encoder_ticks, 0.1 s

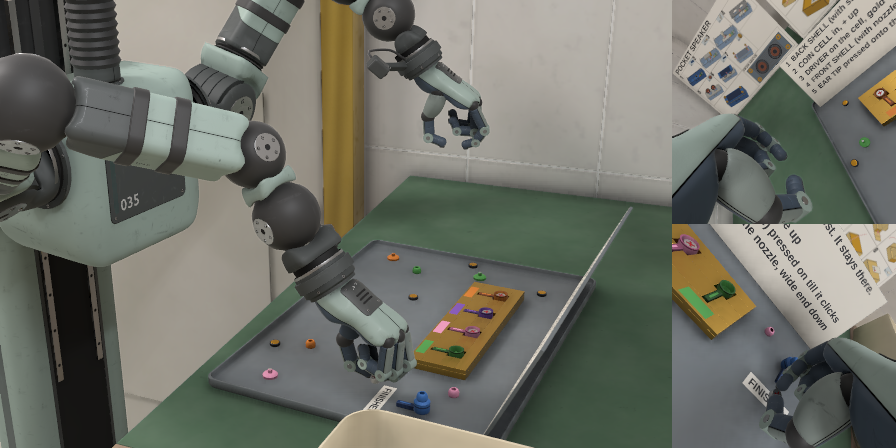R joints 126 26 53 102 50 7 -22, 566 -123 25, 0 1 -100, 99 10 0, 1, tips 15 28 91, 16 47 92, 5 37 58, -8 35 52. L joints 167 33 36 120 62 -14 -1, 462 251 168, -1 -1 -100, -94 -34 1, 10, tips 14 -23 91, 14 -56 92, 5 -36 62, -8 -34 55. Torso joints 518. Base. Camera 1019 -879 549, -52 78 -36, 84 55 -1
3476,2344,2654,3207,2615,2132,1803,1,15,28,91,16,47,92,5,37,58,-8,35,52,3945,2424,2458,3409,2751,1886,2040,10,14,-23,91,14,-56,92,5,-36,62,-8,-34,55,518,0,0,2048

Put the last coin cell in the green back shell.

3446,2252,2692,3119,2630,2108,1812,0,15,30,90,16,44,91,5,36,59,-8,35,52,3945,2425,2458,3409,2751,1886,2040,10,15,-24,90,14,-56,92,5,-36,63,-8,-34,55,518,0,0,2048
